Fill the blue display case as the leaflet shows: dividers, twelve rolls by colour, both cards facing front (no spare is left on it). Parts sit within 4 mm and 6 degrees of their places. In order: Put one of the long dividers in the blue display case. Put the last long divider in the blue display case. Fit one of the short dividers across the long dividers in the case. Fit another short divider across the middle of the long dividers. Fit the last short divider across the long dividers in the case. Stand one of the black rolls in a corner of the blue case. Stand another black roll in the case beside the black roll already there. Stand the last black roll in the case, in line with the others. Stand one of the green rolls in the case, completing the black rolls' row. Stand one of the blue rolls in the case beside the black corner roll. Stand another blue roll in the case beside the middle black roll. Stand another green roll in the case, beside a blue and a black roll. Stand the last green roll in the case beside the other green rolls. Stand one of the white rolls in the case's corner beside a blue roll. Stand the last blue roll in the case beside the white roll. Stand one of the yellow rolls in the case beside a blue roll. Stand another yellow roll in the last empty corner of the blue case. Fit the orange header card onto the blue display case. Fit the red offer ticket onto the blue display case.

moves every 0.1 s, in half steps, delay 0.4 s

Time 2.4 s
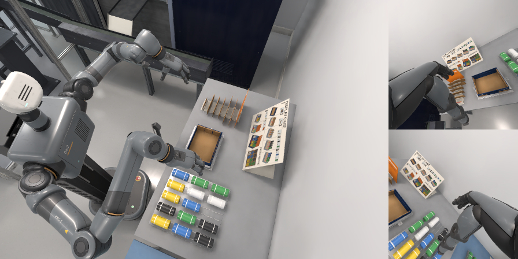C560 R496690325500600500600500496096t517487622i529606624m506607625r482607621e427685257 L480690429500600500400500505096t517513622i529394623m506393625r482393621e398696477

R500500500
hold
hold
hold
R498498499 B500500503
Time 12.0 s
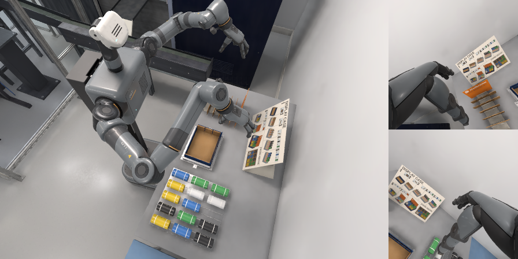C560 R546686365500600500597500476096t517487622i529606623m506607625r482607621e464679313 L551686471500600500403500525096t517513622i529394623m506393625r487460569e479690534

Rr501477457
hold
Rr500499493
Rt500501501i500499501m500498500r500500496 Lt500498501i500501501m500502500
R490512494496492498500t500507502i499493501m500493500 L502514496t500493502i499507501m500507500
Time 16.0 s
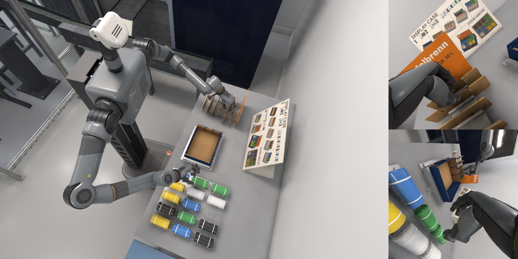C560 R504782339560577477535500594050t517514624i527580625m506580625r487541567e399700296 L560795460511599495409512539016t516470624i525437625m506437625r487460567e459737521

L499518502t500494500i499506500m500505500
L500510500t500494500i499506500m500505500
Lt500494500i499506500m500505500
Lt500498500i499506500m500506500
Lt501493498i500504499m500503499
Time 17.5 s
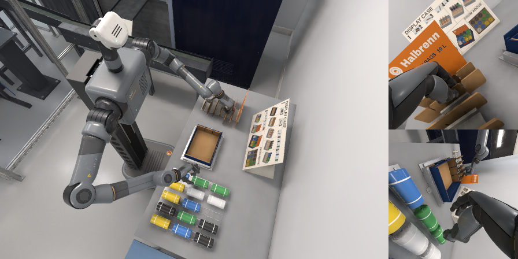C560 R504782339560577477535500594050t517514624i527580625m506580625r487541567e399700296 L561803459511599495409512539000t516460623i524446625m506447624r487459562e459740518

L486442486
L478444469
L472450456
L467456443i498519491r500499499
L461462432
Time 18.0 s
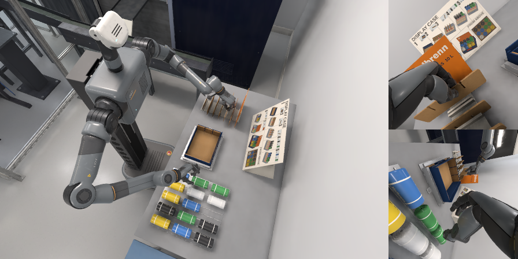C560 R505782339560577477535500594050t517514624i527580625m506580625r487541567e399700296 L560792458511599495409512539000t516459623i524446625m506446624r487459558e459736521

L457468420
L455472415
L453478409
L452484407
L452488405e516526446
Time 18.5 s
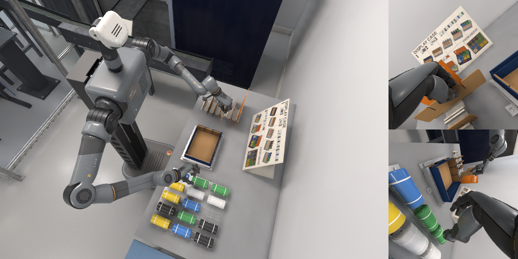C560 R505782339560577477535500594050t517514624i527580625m506580625r487541567e399700296 L551779444511599495409512539000t516459623i524446625m506446624r486458556e459738520

L452494405e515524441
L453498408e512524438
L454502412e509522437
L458506418e507518440
L463510427500500500500
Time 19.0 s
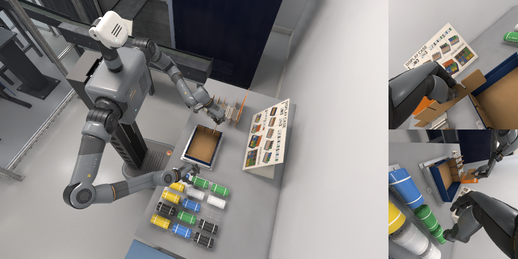C560 R505782339560577477535500594050t517514624i527580625m506580625r487541567e399700296 L538774418511599495409513539000t516459623i524446625m506446624r486458556e461746507

L468516440
L475520451
L482522465
L488524478
L494524489
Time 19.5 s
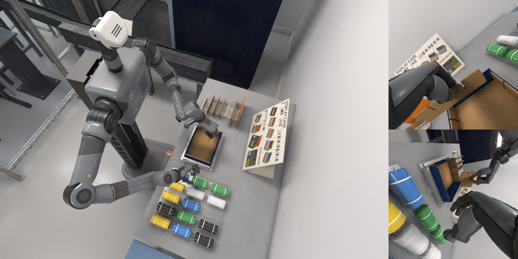C560 R505782339560577477535500594050t517514624i527580625m506580625r487541567e399700296 L527775396511599495409513539000t516459623i524446625m506446624r486458556e464751490

L499522497
L499514502
L501510503
hold
L500500500
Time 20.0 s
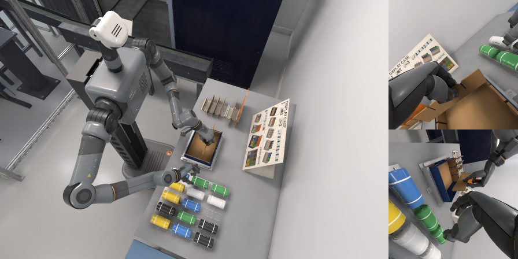C560 R505782339560577477535500594050t517514624i527580625m506580625r487541567e399700296 L523781389511599495409512539000t516459623i524446625m506446624r486458556e462753484

hold
hold
L498500499494498498500
L494500500489498495500
L496502500491498496500
L498506499
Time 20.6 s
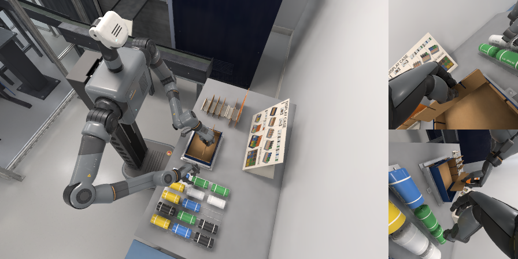C560 R505782339560577477535500594050t517514624i527580625m506580625r487541567e399700296 L523783389511599495409513539000t516459623i524446625m506446624r486458556e462753484

L500510500
L500506500
L500502500
hold
hold
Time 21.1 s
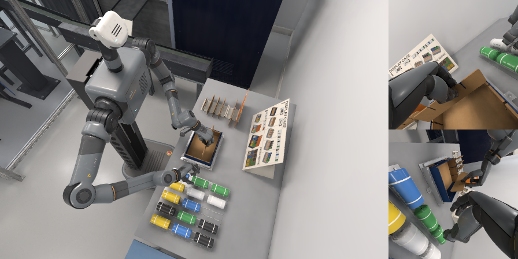C560 R504782339560577477535500594050t517514624i527580625m506580625r487541567e399700296 L523784388514598489409517537000t516459623i524446625m506446624r486458556e459754486

L501506503
L501510503
L501510503
L502506501
L500506500
L500506500
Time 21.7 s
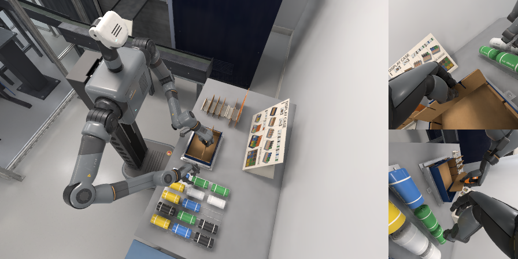C560 R504782339560577477535500594050t517514624i527580625m506580625r487541567e399700296 L523785388514598489409517537000t516459623i524446625m506446624r486458556e459754486

L498508499e505498504
L497510501
L499508502
L502508501t506469484i498520490m500513493
hold
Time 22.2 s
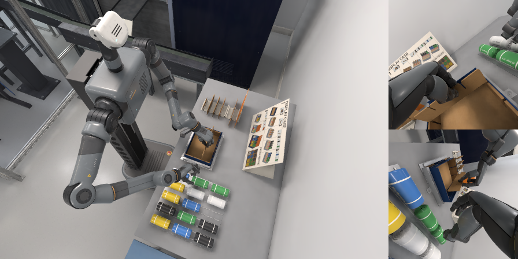C560 R505782339560577477535500594050t517514624i527580625m506580625r487541567e399700296 L523787389514598489409517537000t516459623i524446625m506446624r486458556e459754486

L500504500
hold
L497504501
L498504499504502500500
L500506496508502497500
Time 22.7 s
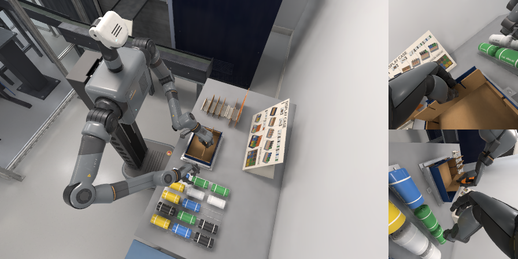C560 R505782339560577477535500594050t517514624i527580625m506580625r487541567e399700296 L523790389514598489409517537000t516460623i524446625m506446624r486458556e459753487

hold
L501502498503500499500
L500500500
hold
hold
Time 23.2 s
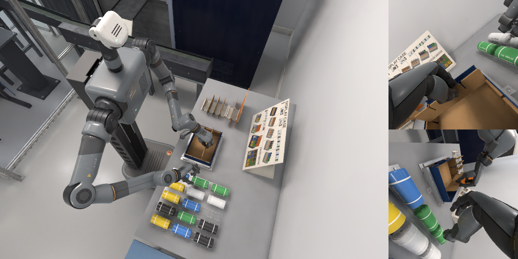C560 R505782339560577477535500594050t517514624i527580625m506580625r487541567e399700296 L523791388515599492409517538000t516460623i524446625m506446624r486458556e460753486

L500510500502500501500
L500522500503500499500
L500532500
L500538500
L500534500
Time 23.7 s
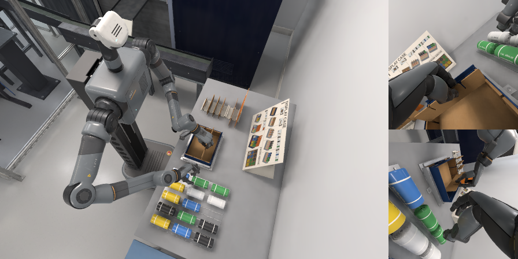C560 R505782339560577477535500594050t517514624i527580625m506580625r487541567e399700296 L523791388515599493409517538000t516460623i524446625m506446624r486458556e460754485

L499526502t505476490i499515493m500510495
L499516502t501492497i500505498m500504498
L500508500t500501500i500499500m500499500
L500504500t500501500i500499500
Lt500501500i500498500m500498500
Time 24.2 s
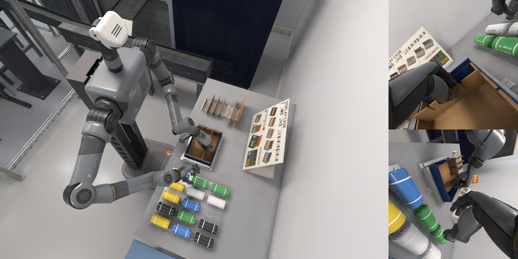C560 R505782339560577477535500594050t517514624i527580625m506580625r487541567e399700296 L523800388516599495409517539000t516460623i524446625m506446624r486458556e459754484

Lt500502500i500498500m500498500
Lt500505500i501494500m500494500r500501502
Lt500508500i501493500m500492500r500501505
Lt501506500m500495500r500501505
Lr500501506
Lr500501505
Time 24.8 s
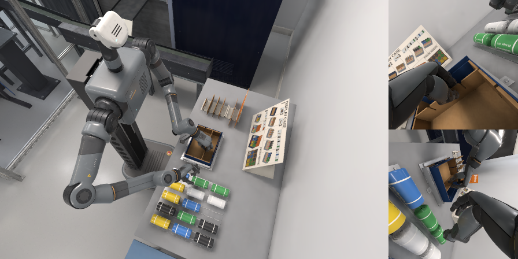C560 R505782339560577477535500594050t517514624i527580625m506580625r487541567e399700296 L523802388516599494409517539003t516463624i524443625m506443624r486458556e458754484

L502502501r500501504
Lr500500503
L500498500
L498490499r500500501
L500470500
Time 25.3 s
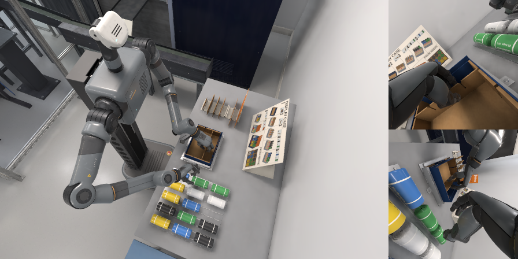C560 R505782339560577477535500594050t517514624i527580625m506580625r487541567e399700296 L523802388516599494409517539016t517470624i525437625m506437624r487460565e458754484

L501452503t500499500i500502500e511496505
L504448506i500501500
L509452515
L518458529
L526464543499500497500
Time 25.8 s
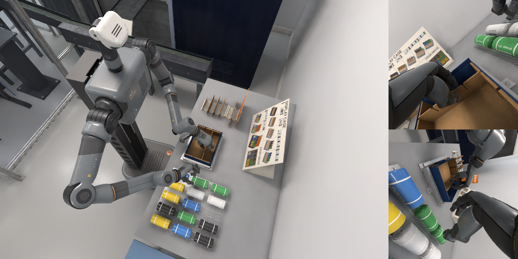C560 R505782339560577477535500594050t517514624i527580625m506580625r487541567e399700296 L523797388516599494409517539016t517470624i525437625m506437624r487460567e458754484

L534468555
L542472567499500497500e509482551
L549476576499500497500e510476560
L553480582499500497500e506474561
L556484585499500497500e504472560
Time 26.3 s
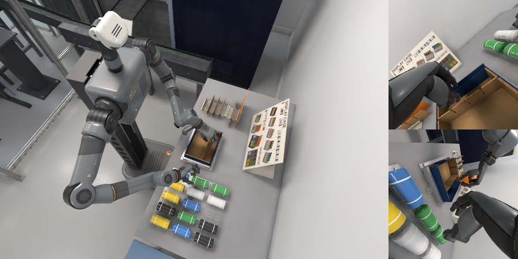C560 R505782339560577477535500594050t517514624i527580625m506580625r487541567e399700296 L527786396517598494409518539015t517469624i525438625m506437624r487460567e461752490

L557490588499500497500e502468559
L558494591499500497500e501466556
L560498591499500497500e502464555
L559502589499498497500e503464546
L559506584499498497500
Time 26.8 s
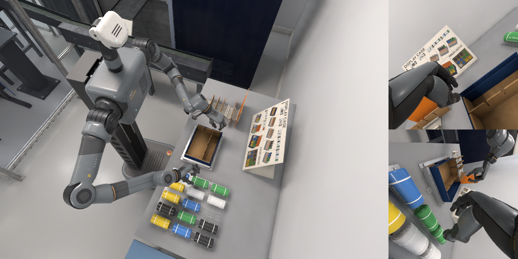C560 R505782339560577477535500594050t517514624i527580625m506580625r487541567e399700296 L542780418519598493410520538015t517469624i525438625m506437624r487460567e462746505

L556514579497500497500
L551518571
L544524561499500497500
L541528549500500496500
L533534535
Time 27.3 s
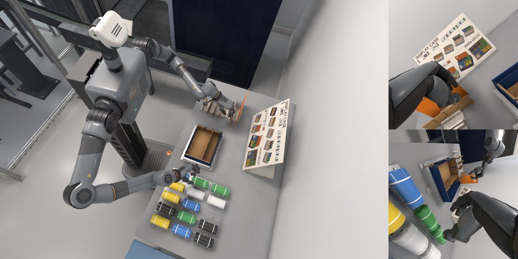C560 R505782339560577477535500594050t517514624i527580625m506580625r487541567e399700296 L558781442521597491410523538015t517469624i525438625m506437624r487460567e463736519

L525538523
L513534512
L503524503
L500514500
L498508499
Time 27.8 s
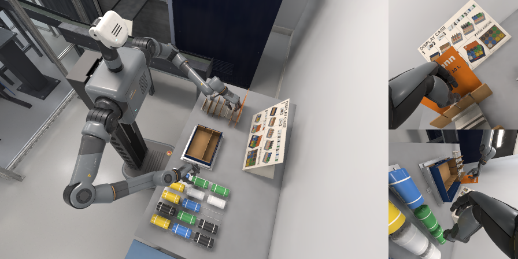C560 R505782339560577477535500594050t517514624i527580625m506580625r487541567e399700296 L569789455523597490411525538015t517469624i525438625m506437624r487460567e464733522

L500504500
hold
L500500500498500499500
hold
hold
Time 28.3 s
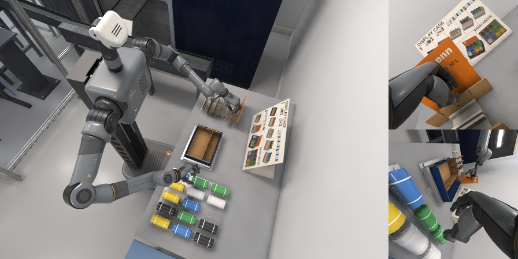C560 R504782339560577477535500594050t517514624i527580625m506580625r487541567e399700296 L570794456523597490411525538015t517469624i525438625m506437624r487460567e465735519

L501512498
L502526496498500499500
L502532496
L500532500t500497500i500504500m500502500
L500526500t500495500i499506500m500504500
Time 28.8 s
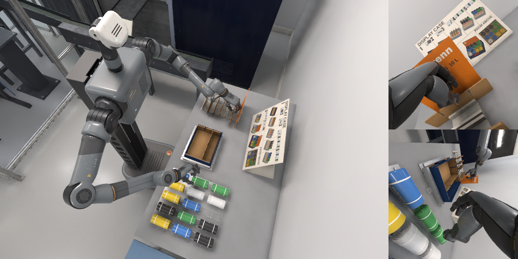C560 R504782339560577477535500594050t517514624i527580625m506580625r487541567e399700296 L570795456524597490411526538015t517469624i525438625m506437624r487460567e464735519

L499518502i499507499m500504500
L500508500t500495500i499507499m500505500
L500504500t500495500i499506500m500505500
L500502500t500499500i500503500m500505500
Lt500501499i500499499m500505500
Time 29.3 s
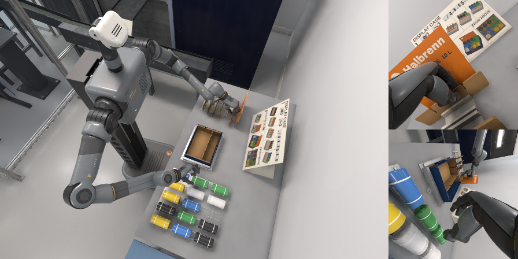C560 R505782339560577477535500594050t517514624i527580625m506580625r487541567e399700296 L570802456524596489411526538008t517465624i524442625m506440624r487460567e464739515

Lt500492498i500506498m500502499
Lt502479492i499511496m500506496r500500497
Lt504468486i499517493m500511493
Lt505467484i498519492m500513492r500500497
L500498500i498519491m500513492r500500497
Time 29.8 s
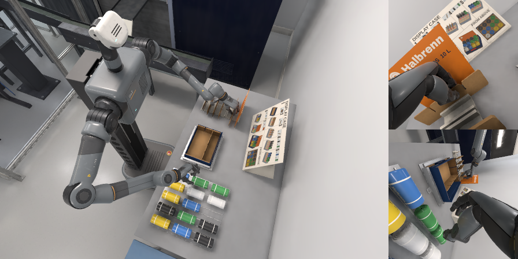C560 R504782339560577477535500594050t517514624i527580625m506580625r487541567e399700296 L570803456524596489411526538002t517464624i524446625m506447625r487460567e464740515

L500492500t505469484r500500497
L502482501r500500497
L503468499r500500497
L499454497
L493446495r500499497e506474528
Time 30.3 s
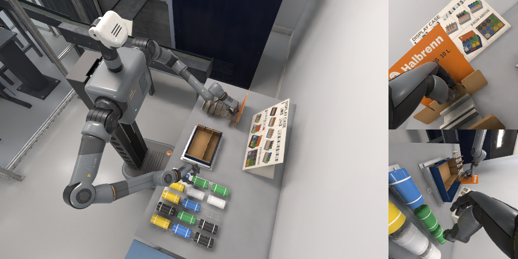C560 R504782339560577477535500594050t517514624i527580625m506580625r487541567e399700296 L570803456524596489411526538000t516460623i524447625m506447624r487460563e463740515

L483446489
L475448477
L464452466r500499499
L455456456
L449462449
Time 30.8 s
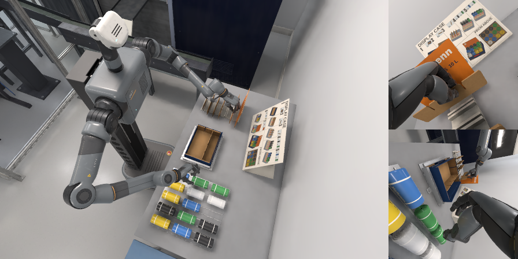C560 R505782339560577477535500594050t517514624i527580625m506580625r487541567e399700296 L569792455524596489411527538000t516460623i524447625m506447624r487459558e464735519

L442468440
L437472433
L434476430502502501500
L431480426e492524473
L428484423e490528466
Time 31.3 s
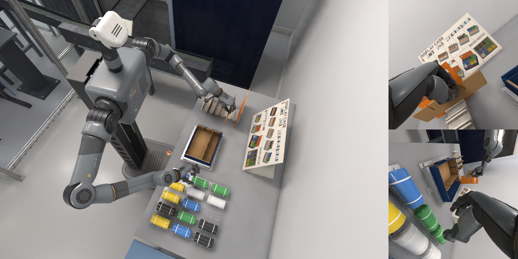C560 R505782339560577477535500594050t517514624i527580625m506580625r487541567e399700296 L558780444524596489411527537000t516460623i524447625m506447624r487458557e461735522

L428488421e489532459
L430494424e488534454
L431496425e490532451
L434500428e490528451
L437504431e490524451
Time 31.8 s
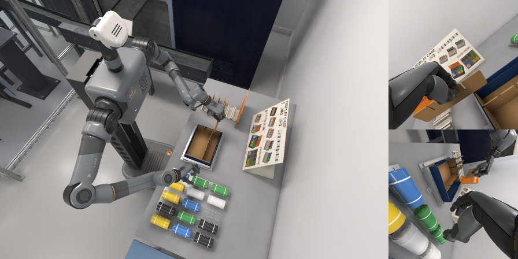C560 R505782339560577477535500594050t517514624i527580625m506580625r487541567e399700296 L539774424524596489411526538000t516460623i524447625m506447624r487458557e457742515

L444508436
L450510443
L456514454
L463518463502500501500
L476522475t506469485i498519491r500499499
